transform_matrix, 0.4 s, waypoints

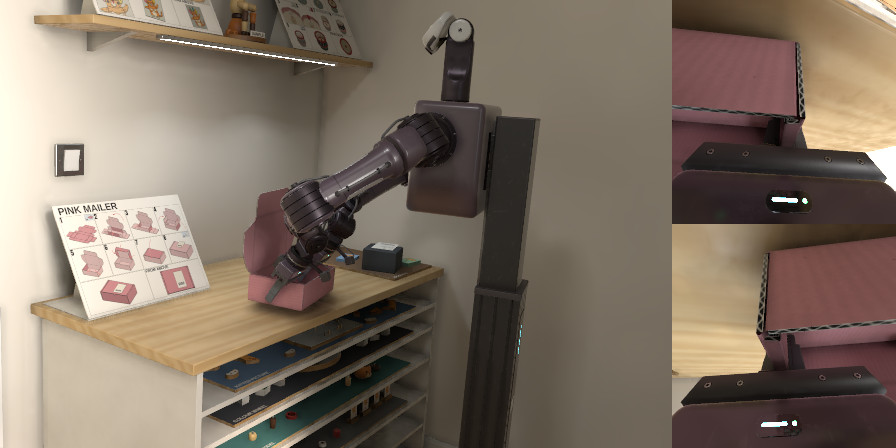R 492 -120 46, 55 1 -83, -2 100 0, 9. L 476 115 44, 53 1 -85, -3 100 0, 9. Base. Camera -301 1695 569, 35 -92 -18, -93 -37 7
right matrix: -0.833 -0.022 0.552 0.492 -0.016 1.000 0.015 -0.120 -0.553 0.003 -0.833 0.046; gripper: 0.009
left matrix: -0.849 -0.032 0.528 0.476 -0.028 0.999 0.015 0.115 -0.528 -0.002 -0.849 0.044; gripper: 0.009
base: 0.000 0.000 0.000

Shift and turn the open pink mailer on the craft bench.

right matrix: -0.835 -0.014 0.550 0.492 -0.009 1.000 0.013 -0.120 -0.550 0.006 -0.835 0.045; gripper: 0.000
left matrix: -0.850 -0.035 0.525 0.476 -0.033 0.999 0.015 0.114 -0.526 -0.005 -0.851 0.043; gripper: 0.000
base: -0.002 -0.073 0.223
